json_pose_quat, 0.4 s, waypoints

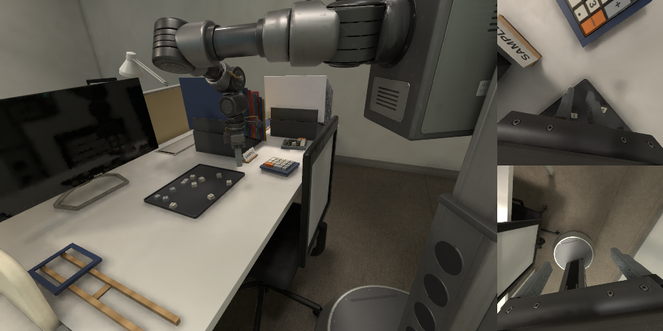R 351 -163 1034, 0 0 -100, 0 -100 0, 110. L 387 485 806, 0 0 -100, -100 -6 0, 24. Camera -436 486 1184, 90 -4 -43, -7 -100 -6
{"right": {"position": [0.351, -0.163, 1.034], "rotation": [0.000, -1.000, 0.000, 0.000], "gripper": 0.110}, "left": {"position": [0.387, 0.485, 0.806], "rotation": [0.001, -0.729, 0.685, 0.000], "gripper": 0.024}}

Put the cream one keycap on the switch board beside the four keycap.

{"left": {"position": [0.378, 0.565, 0.792], "rotation": [0.001, -0.761, 0.649, 0.001]}}
